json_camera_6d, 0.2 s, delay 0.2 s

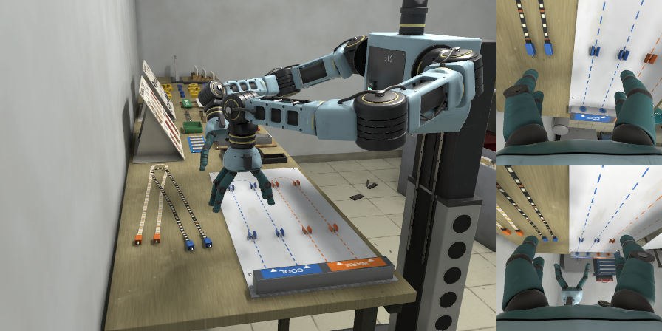R -64 -10 1259, 20 93 -32, 95 -10 30, 112, tips 19 -66 131, 19 66 131, -19 66 131, -19 -66 131. L -15 82 1032, -1 94 33, 95 -10 30, 112, tips 19 66 131, 19 -66 131, -19 -66 131, -19 66 131. Base. Camera 542, 1 -94 -33
{"right": {"position": [-0.064, -0.010, 1.259], "rotation": [-0.249, 0.361, 0.899, 0.948, -0.099, 0.302], "gripper": 0.112, "thumb": [0.019, -0.066, 0.131], "index": [0.019, 0.066, 0.131], "middle": [-0.019, 0.066, 0.131], "ring": [-0.019, -0.066, 0.131]}, "left": {"position": [-0.015, 0.082, 1.032], "rotation": [-0.316, -0.315, 0.895, 0.949, -0.096, 0.302], "gripper": 0.112, "thumb": [0.019, 0.066, 0.131], "index": [0.019, -0.066, 0.131], "middle": [-0.019, -0.066, 0.131], "ring": [-0.019, 0.066, 0.131]}, "base": [0.000, 0.000, 0.000]}

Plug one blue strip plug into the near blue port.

{"right": {"position": [-0.059, -0.011, 1.254], "rotation": [-0.252, 0.356, 0.900, 0.948, -0.096, 0.303], "gripper": 0.112, "thumb": [0.019, -0.066, 0.131], "index": [0.019, 0.066, 0.131], "middle": [-0.019, 0.066, 0.131], "ring": [-0.019, -0.066, 0.131]}, "left": {"position": [-0.010, 0.082, 1.028], "rotation": [-0.316, -0.320, 0.893, 0.949, -0.093, 0.303], "gripper": 0.112, "thumb": [0.019, 0.066, 0.131], "index": [0.019, -0.066, 0.131], "middle": [-0.019, -0.066, 0.131], "ring": [-0.019, 0.066, 0.131]}, "base": [0.021, -0.016, 0.007]}
